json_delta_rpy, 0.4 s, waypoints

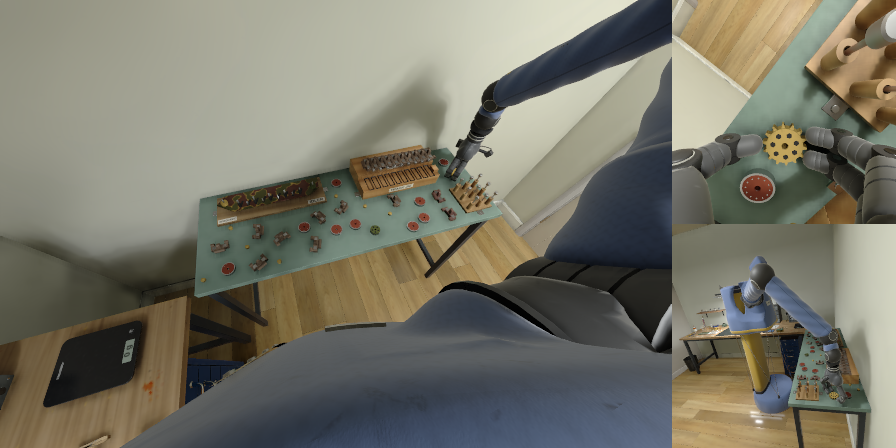R 691 -742 805, 0 0 -100, -58 81 0, 48, tips 0 -37 160, 15 34 161, -15 34 161. Base. Head -16 57. Camera 123 -28 1532, 52 -14 -84, -27 -96 0

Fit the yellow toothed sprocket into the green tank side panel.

{"arm": {"position": {"x": -0.3, "y": -0.3, "z": -4.9}, "rotation": {"roll": 0.1, "pitch": 0.0, "yaw": 0.0}, "grip": 0.28, "thumb": {"thumb_x": 0.0, "thumb_y": 3.3, "thumb_z": -0.3}, "index": {"index_x": 0.0, "index_y": -4.3, "index_z": -1.5}, "middle": {"middle_x": 0.0, "middle_y": -3.3, "middle_z": -1.5}}, "base": {"forward": 0.4, "left": 0.1, "turn_left": 0.0}}
